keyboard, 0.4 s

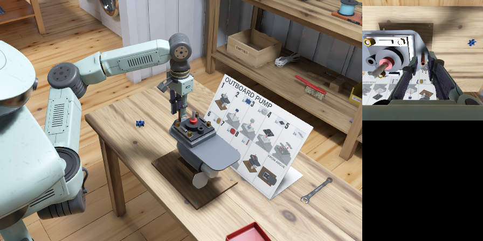R -1 754 985, 0 100 0, -61 0 79, 23. Base. Camera 1008, 0 63 78, 100 0 0

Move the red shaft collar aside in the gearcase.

> d1 r30 s1 q5
